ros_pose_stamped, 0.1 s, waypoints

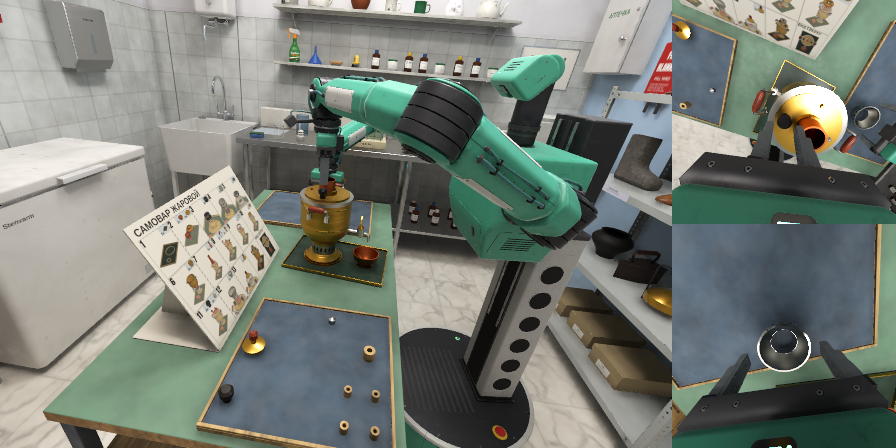R 563 -237 89, 0 0 -100, -98 21 0, 102. L 571 48 278, 0 1 -100, 5 -100 -1, 31. Base. Camera 557 852 541, -3 -90 -44, -100 0 8
right_pose: {position: {x: 0.5629, y: -0.2368, z: 0.0891}, orientation: {x: 0.628, y: -0.778, z: -0.002, w: 0.000}}
right_gripper: {position: 0.1021}
left_pose: {position: {x: 0.5709, y: 0.0481, z: 0.2777}, orientation: {x: -1.000, y: -0.023, z: 0.002, w: 0.006}}
left_gripper: {position: 0.0307}
base: {forward: 0.0000, left: 0.0000, turn_left: 0.000}

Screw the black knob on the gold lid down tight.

right_pose: {position: {x: 0.5630, y: -0.2369, z: 0.0889}, orientation: {x: 0.625, y: -0.781, z: -0.005, w: 0.003}}
left_pose: {position: {x: 0.5710, y: 0.0484, z: 0.2730}, orientation: {x: -0.935, y: -0.354, z: 0.003, w: 0.001}}
base: {forward: -0.0002, left: -0.0007, turn_left: 0.000}
